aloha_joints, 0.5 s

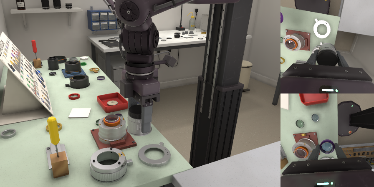R joints 70 -3 -113 90 -68 -21 94, 297 73 102, 1 0 -100, -100 1 -1, 49. L joints 67 63 -94 109 -70 -18 137, 389 277 157, 0 0 -100, -6 100 0, 58. Torso joints 917. Base. Camera 611 774 471, -38 -84 -40, -91 41 1
[1.174, 1.098, -1.633, 1.907, -1.226, -0.307, 2.390, 0.53, 1.224, -0.049, -1.970, 1.575, -1.186, -0.359, 1.632, 0.45, 0.917, 0.000, 0.000, 0.000]

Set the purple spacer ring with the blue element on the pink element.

[1.175, 1.100, -1.633, 1.908, -1.227, -0.307, 2.391, 0.37, 1.309, -0.085, -1.892, 1.410, -1.235, -0.221, 1.509, 0.37, 0.917, 0.000, 0.000, 0.000]
